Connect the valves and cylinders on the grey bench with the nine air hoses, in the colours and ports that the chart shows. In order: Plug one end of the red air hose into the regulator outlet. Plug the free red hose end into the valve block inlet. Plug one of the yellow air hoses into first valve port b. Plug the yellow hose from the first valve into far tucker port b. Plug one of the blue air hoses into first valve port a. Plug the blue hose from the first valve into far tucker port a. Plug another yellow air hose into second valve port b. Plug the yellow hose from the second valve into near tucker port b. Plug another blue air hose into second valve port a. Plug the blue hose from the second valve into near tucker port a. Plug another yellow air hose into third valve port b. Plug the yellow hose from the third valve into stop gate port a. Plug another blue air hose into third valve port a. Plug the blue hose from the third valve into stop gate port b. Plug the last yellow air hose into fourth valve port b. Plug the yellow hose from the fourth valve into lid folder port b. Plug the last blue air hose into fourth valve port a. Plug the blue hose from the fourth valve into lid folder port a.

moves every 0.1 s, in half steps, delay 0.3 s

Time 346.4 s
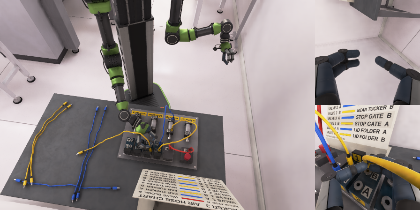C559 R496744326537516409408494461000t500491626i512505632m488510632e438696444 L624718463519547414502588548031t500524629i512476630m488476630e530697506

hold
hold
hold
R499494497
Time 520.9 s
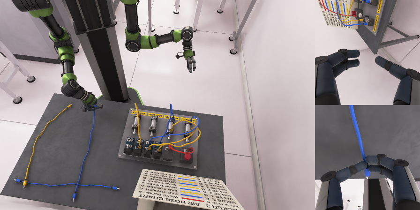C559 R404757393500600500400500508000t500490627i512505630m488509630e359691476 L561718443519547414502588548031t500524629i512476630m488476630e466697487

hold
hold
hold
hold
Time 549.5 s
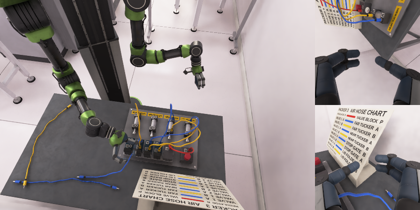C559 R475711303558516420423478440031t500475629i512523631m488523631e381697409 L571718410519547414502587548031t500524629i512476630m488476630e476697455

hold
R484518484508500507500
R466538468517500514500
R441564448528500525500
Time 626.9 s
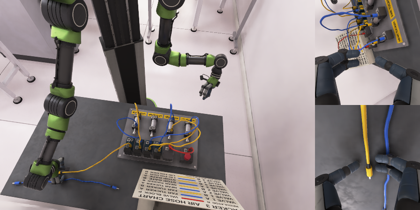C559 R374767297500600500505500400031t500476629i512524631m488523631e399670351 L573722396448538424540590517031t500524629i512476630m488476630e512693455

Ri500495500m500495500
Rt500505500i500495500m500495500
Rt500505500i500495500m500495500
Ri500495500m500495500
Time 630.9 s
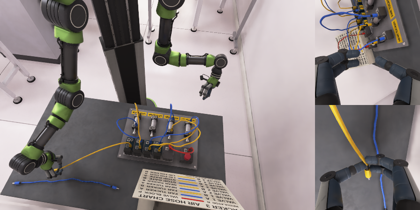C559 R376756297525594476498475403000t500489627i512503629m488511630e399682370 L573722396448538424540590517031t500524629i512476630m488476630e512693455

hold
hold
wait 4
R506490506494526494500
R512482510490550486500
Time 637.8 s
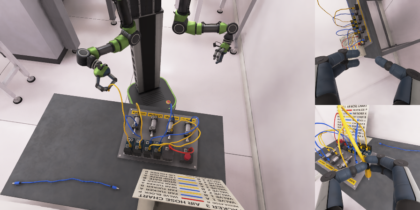C559 R445701394537534413408499461000t500491626i512504631m488511631e472692496 L612722471448538424540590517031t500524629i512476630m488476630e554693529

B527562499
B526558499
B523553500
Ri500488492 B520546500
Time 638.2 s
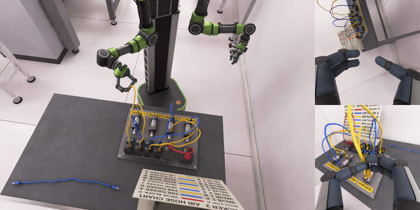C559 R473702393536534413408500461000t500491626i512504631m488511631e500692495 L640722469447538424540590517031t500524629i512476630m488476630e582693529

B516537500
B512526500
B507516500
hold
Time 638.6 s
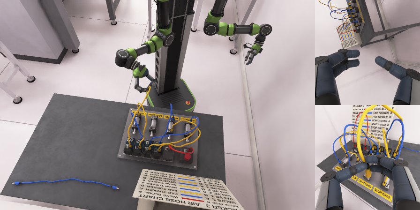C559 R496701393536534413408499461000t500491626i512504631m488511631e521692495 L664722469447538424540590517031t500524629i512476630m488476630e603693528

hold
hold
hold
hold
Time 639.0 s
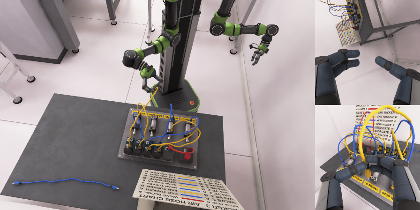C559 R502702393536534413408499461000t500491626i512504631m488511631e525692494 L670722469447538424540590517031t500524629i512476630m488476630e608693528

Rt500511493
hold
hold
hold
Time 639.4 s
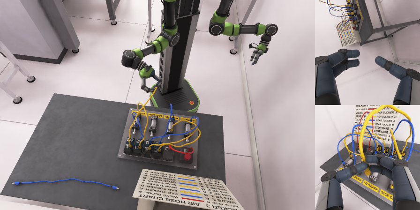C559 R501702393536534413408500461000t500491626i512504631m488510630e525692495 L669722469447538424540590517031t500524629i512476630m488476630e608693528

hold
hold
hold
hold
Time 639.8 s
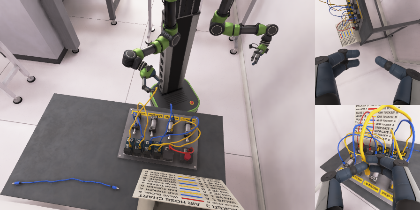C559 R501702393536534413408499461000t500491626i512504631m488510630e525692495 L669722469447538424540590517031t500524629i512476630m488476630e608693528

R500522487496500499500
R500546475495502496500
R498572460491502495500
R498584453489504495500
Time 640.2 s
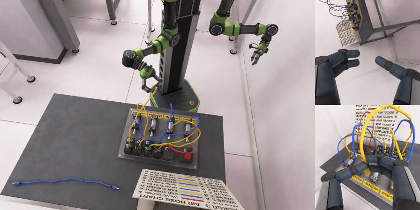C559 R501702393536534413408499461000t500491626i512504632m488510630e525692495 L669722469447538424540590517031t500524629i512476630m488476630e608693528

R497590449483506493500
R498592447482510492500
R498586439481514494500
R499576430487520496500
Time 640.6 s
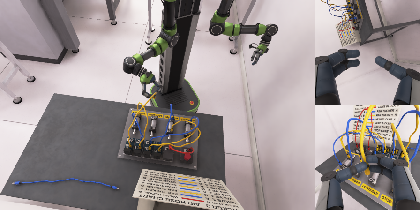C559 R501713386536529411407500462000t500491626i512505632m488510630e522693492 L669722469447538424540590517031t500524629i512476630m488476630e608693528

R498558418495524503500
R500544412505526506500
R501538416508522507500
R503538430508516507500
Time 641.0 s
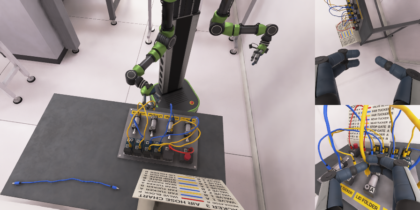C559 R501726375530519406405500470000t500491626i512505632m488510630e517693488 L669722469447538424540590517031t500524629i512476630m488476630e608693528

R504542447507510504500
R505542464
R504532480502502501500
hold
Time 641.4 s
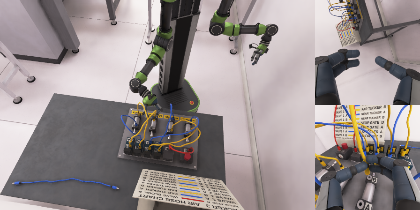C559 R501733362518523404402498481000t500491626i512504632m488510630e514693483 L669722469447538424540590517031t500524629i512476630m488476630e608693528

hold
Rt500511494
hold
hold
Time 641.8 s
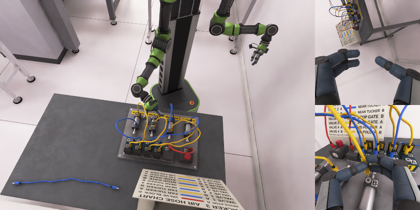C559 R501738358517524404402497482000t500491626i512505632m488510630e512693480 L669722469447538424540590517031t500524629i512476630m488476630e608693528

Ri500487490m500489493
hold
hold
R499500502
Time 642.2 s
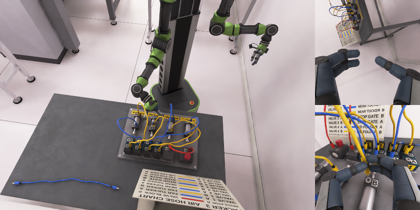C559 R502738358517524404402497482000t500491626i512505632m488510630e512693480 L669722469447538424540590517031t500524629i512476630m488476630e608693528

R501512504499498504500
R500524508499496510500
R500526506
R499520504
R501514498
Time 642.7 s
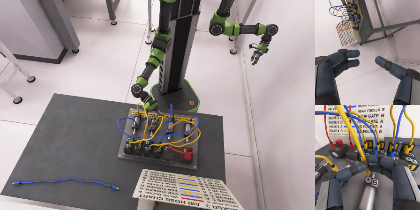C559 R502740359517524404402496482000t500491626i512505632m488510630e512693480 L669722469447538424540590517031t500524629i512476630m488476630e608693528

R501510498
R501506498
R500506500
hold
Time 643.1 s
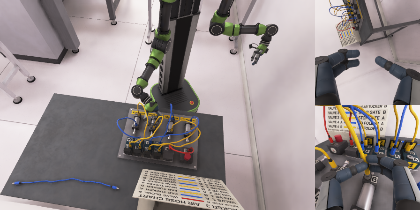C559 R502743359517524404402493481000t500491626i512505632m488510630e511693479 L669722469447538424540590517031t500524629i512476630m488476630e608693528

hold
Ri500486490
hold
hold
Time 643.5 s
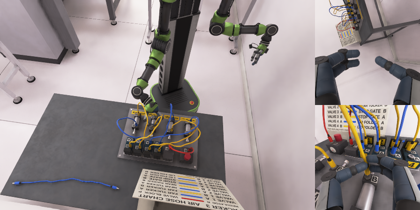C559 R502744359517524405402493481000t500491626i512505632m488510630e511693478 L669722469447538424540590517031t500524629i512476630m488476630e608693528

hold
hold
hold
hold
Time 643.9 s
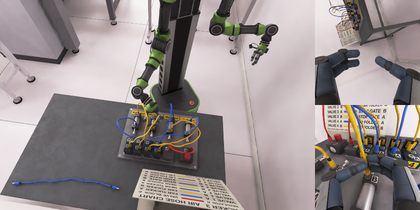C559 R502744359517524405402493481000t500491626i512505633m488510630e511693478 L669722469447538424540590517031t500524629i512476630m488476630e608693528

hold
R499500502
R499504502
R499506502
R499506502
R499508502
R499510504
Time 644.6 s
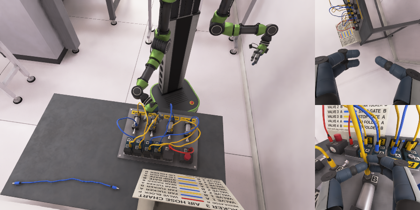C559 R502744359517524405402493481000t500492626i512506633m488510630e511693478 L669722469447538424540590517031t500524629i512476630m488476630e608693528

R499512504
R499514504
R499516504
R499520504
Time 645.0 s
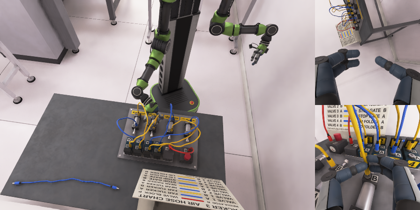C559 R502745359517524404402493481000t500492626i512506633m488510630e511693478 L669722469447538424540590517031t500524629i512476630m488476630e608693528

R499520504
R498522506
R499516504
R499516502
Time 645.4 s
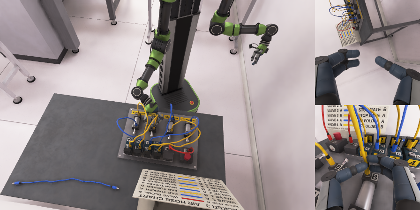C559 R502746359517524404402493481000t500492626i512506633m488510630e510693477 L669722469447538424540590517031t500524629i512476630m488476630e608693528

R501516498
R502516494
hold
hold
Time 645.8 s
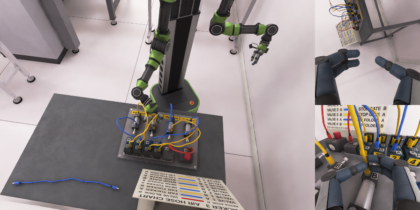C559 R502747359517523404402493481000t500491626i512506633m488510630e510693476 L669722470447538424540590517031t500524629i512476630m488476630e608693528

R501512496
R501512498
R500512500
hold
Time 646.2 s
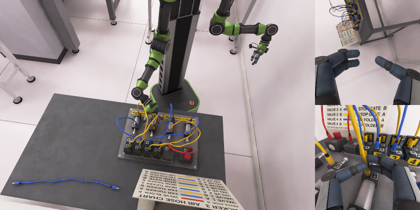C559 R502747359517524404402493481000t500492625i512506633m488510630e510693476 L669722470447538424540590516031t500524629i512476630m488476630e608693528

hold
R500502500
R500494500500500500500m500489494
R500492500t500505497i500493493m500494496
Rt500494501i500506496m500504499
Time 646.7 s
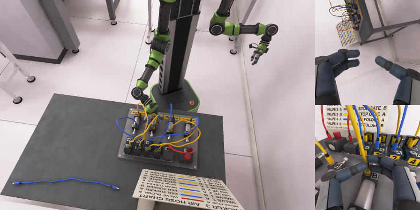C559 R502747359517524404402493481000t500492625i512506633m488510630e510693476 L669722470447538424540590517031t500524629i512476630m488476630e608693528

Rt500486504i500514498m500511501
Rt500484505i500516498m500513501
Rt500487504
Rt500495501i500506500m500505500
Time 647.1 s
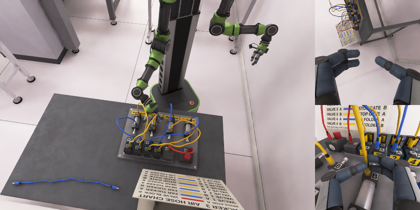C559 R502747359517524405402493481003t500490625i512509632m488511629e511693477 L669722469447538424540590517031t500524629i512476630m488476630e608693528

Rm500501500
R499496504t500501500
R496480511
R496464520t500496500i500504500m500504500
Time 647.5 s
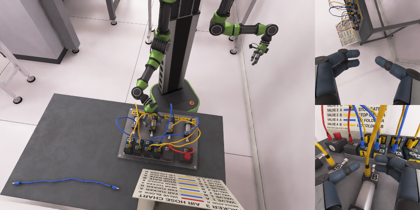C559 R502746359517524404402493481030t500476630i512523631m488523630e511693477 L669722469447538424540590517031t500524629i512476630m488476630e608693528

R494456534t500493500i500507500m500508500
R493456544t500496500i500504500m500504500
R492458558499498496500t500494500i500507500m500506500
R493454569500498492500t500497500i500503500m500502500
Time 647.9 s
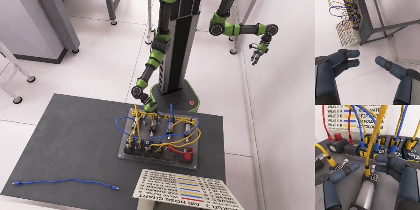C559 R501743360517524404402493481032t500475630i512524631m488524631e512693481 L669722469447538424540590517031t500524629i512476630m488476630e608693528

R497438585502496488500t500498500m500502500
R502422595504496487500t500501500i500499500m500499500
R509398591507496492500
R513382579511496497500t500501500i500499500m500499500
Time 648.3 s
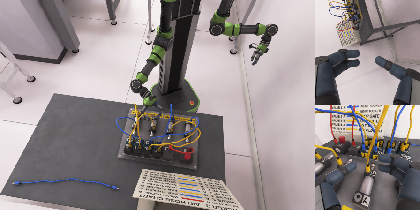C559 R500736370518524405402495480044t500469630i512530631m488530631e518693489 L669722469447538424540590517031t500524629i512476630m488476630e608693528

R510366555516498503500t500503498i500498499m500498499
R503360537520500504500t500503500i500497500m500497500
R491354514524508505500t500504498i500497499m500498499
R480358496527518506500t500502500i500497500m500497500
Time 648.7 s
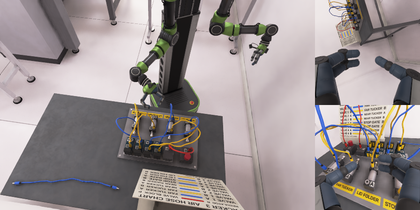C559 R502720384522528406403500478042t500470630i512529631m488529631e527691499 L669722469447538424540590517031t500524629i512476630m488476630e608693528

R472372481534532506500t500502500
R467392473537544503500t500505499i500496499m500496499
R465418470538554499500t500501500i500499500m500499500
R463440470535560494500t500503499i500497499m500497499
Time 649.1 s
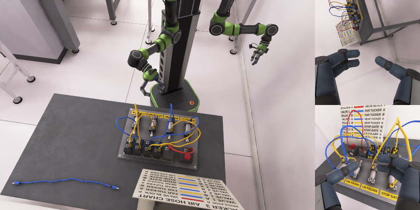C559 R500697386515542410401500483036t500473628i512526630m488526630e525691498 L669722469447538424540590517031t500524629i512476630m488476630e608693528

R463456470533560494500t500500501i500500501m500500501
R465468470530558492500t500502500i500498500m500499500
R475480480521542494500t500499501i500500501m500500501
Rt500499501
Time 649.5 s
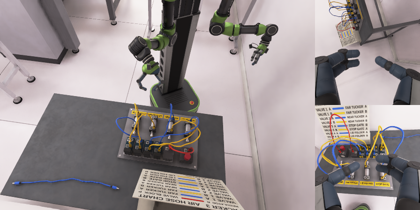C559 R494685381491560421401500512030t500476628i512524630m488523630e518693492 L669722469447538424540590517031t500524629i512476630m488476630e608693528

R494496498504508499500
hold
hold
hold
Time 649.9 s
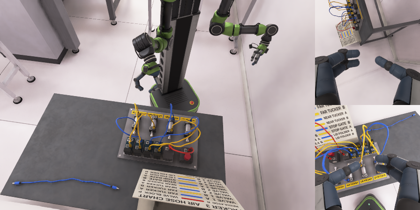C559 R490682378476569432406500534030t500476629i512523630m488523630e515693486 L669722469447538424540590517031t500524629i512476630m488476630e608693528

B501497500
B506490500
B512479500
B518467500
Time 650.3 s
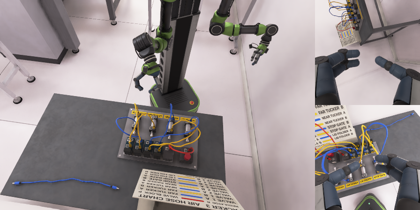C559 R490682378476569432406500534031t500476629i512524631m488523630e515693485 L669722469447538424540590517031t500524629i512476630m488476630e608693528

B523457500
B527449501
B530444501
B532441501
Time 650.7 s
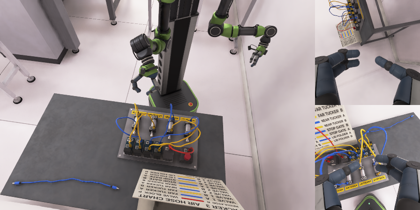C559 R484681370476569432406500534031t500476629i512524631m488523630e506693474 L663722462447537424540590516031t500524629i512476630m488476630e599693517

B532441500
B531443500
R501498504 B529448500
B525454501
